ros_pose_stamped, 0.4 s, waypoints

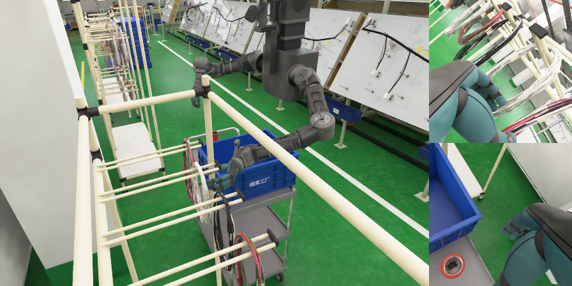R 441 -207 1330, -32 -12 -94, 82 46 -34, 96, tips 15 -12 123, 21 106 124, 4 106 125, -13 107 122. L 702 536 1325, 100 -8 0, -8 -100 -1, 41, tips 15 -19 124, 21 -75 126, 4 -75 126, -12 -75 122. Base. Camera 981 1345 1972, -31 -81 -50, -92 39 -5
right_pose: {position: {x: 0.4411, y: -0.2070, z: 1.3303}, orientation: {x: -0.504, y: -0.846, z: 0.135, w: 0.109}}
right_gripper: {position: 0.0960}
right_thumb: {thumb_x: 0.0150, thumb_y: -0.0121, thumb_z: 0.1231}
right_index: {index_x: 0.0211, index_y: 0.1056, index_z: 0.1242}
right_middle: {middle_x: 0.0040, middle_y: 0.1063, middle_z: 0.1253}
right_ring: {ring_x: -0.0125, ring_y: 0.1067, ring_z: 0.1216}
left_pose: {position: {x: 0.7021, y: 0.5356, z: 1.3253}, orientation: {x: 0.706, y: -0.033, z: 0.707, w: 0.023}}
left_gripper: {position: 0.0407}
left_thumb: {thumb_x: 0.0152, thumb_y: -0.0189, thumb_z: 0.1242}
left_index: {index_x: 0.0210, index_y: -0.0745, index_z: 0.1255}
left_middle: {middle_x: 0.0041, middle_y: -0.0747, middle_z: 0.1255}
left_ring: {ring_x: -0.0124, ring_y: -0.0753, ring_z: 0.1217}
base: {forward: 0.0000, left: 0.0000, turn_left: 0.000}

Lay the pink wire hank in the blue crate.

right_pose: {position: {x: 0.4410, y: -0.2069, z: 1.3303}, orientation: {x: -0.504, y: -0.846, z: 0.135, w: 0.109}}
right_thumb: {thumb_x: 0.0149, thumb_y: -0.0120, thumb_z: 0.1231}
left_pose: {position: {x: 0.7507, y: 0.5331, z: 1.3252}, orientation: {x: 0.706, y: -0.032, z: 0.707, w: 0.023}}
left_gripper: {position: 0.0408}
left_thumb: {thumb_x: 0.0154, thumb_y: -0.0187, thumb_z: 0.1242}
left_index: {index_x: 0.0210, index_y: -0.0744, index_z: 0.1252}
left_middle: {middle_x: 0.0041, middle_y: -0.0748, middle_z: 0.1257}
left_ring: {ring_x: -0.0125, ring_y: -0.0760, ring_z: 0.1216}
base: {forward: 0.0000, left: 0.0001, turn_left: 0.000}
